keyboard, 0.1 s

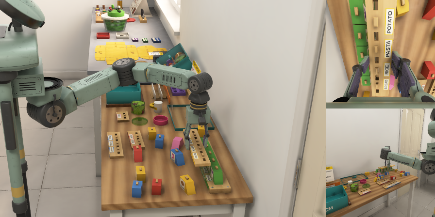R 148 819 1553, 0 100 0, -99 0 -12, 55. Base. Camera 926, 1 40 92, 100 -3 0

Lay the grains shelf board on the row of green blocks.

> d7 w1 x10
